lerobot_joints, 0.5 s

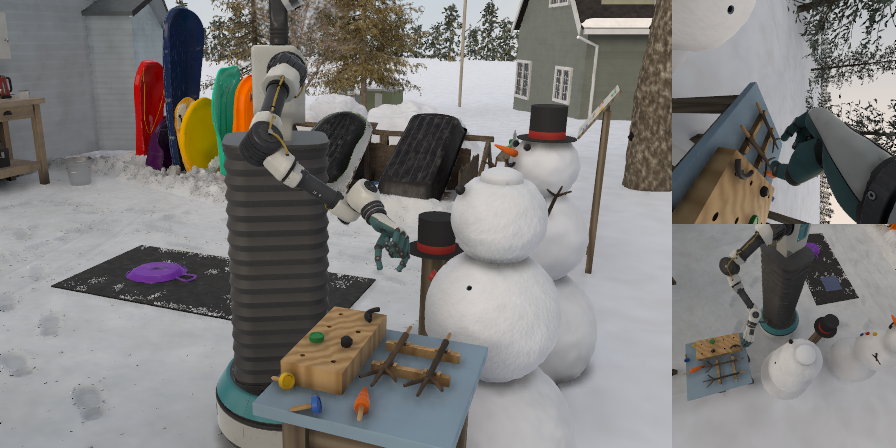R joints -35 56 90 -14 -55 58, 250 -661 893, -26 -61 -75, 88 -46 7, 22, tips 15 22 124, 15 73 125, 6 44 74, -10 40 66, -21 39 59. Torso joints 460. Base. Camera -36 -2144 1451, 9 95 -28, 100 -10 0
{"j1.pos": -34.6, "j2.pos": 56.1, "j3.pos": 90.3, "j4.pos": -14.1, "j5.pos": -54.6, "j6.pos": 58.4, "grip.pos": 22, "thumb_x.pos": 15.0, "thumb_y.pos": 21.6, "thumb_z.pos": 124.1, "index_x.pos": 15.5, "index_y.pos": 72.5, "index_z.pos": 125.5, "middle_x.pos": 6.5, "middle_y.pos": 43.8, "middle_z.pos": 74.3, "ring_x.pos": -9.7, "ring_y.pos": 40.1, "ring_z.pos": 66.2, "little_x.pos": -21.3, "little_y.pos": 39.4, "little_z.pos": 59.4, "t1.pos": 459.7, "forward.pos": 0.0, "left.pos": 0.0, "turn_left.pos": 0.0}

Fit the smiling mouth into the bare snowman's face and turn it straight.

{"j1.pos": -31.5, "j2.pos": 54.6, "j3.pos": 80.8, "j4.pos": -3.4, "j5.pos": -49.2, "j6.pos": 44.0, "grip.pos": 22, "thumb_x.pos": 15.0, "thumb_y.pos": 22.2, "thumb_z.pos": 124.1, "index_x.pos": 15.3, "index_y.pos": 72.4, "index_z.pos": 125.1, "middle_x.pos": 6.5, "middle_y.pos": 43.8, "middle_z.pos": 74.5, "ring_x.pos": -9.8, "ring_y.pos": 39.5, "ring_z.pos": 66.1, "little_x.pos": -21.3, "little_y.pos": 39.1, "little_z.pos": 59.3, "t1.pos": 459.7, "forward.pos": 0.0, "left.pos": 0.1, "turn_left.pos": 0.0}
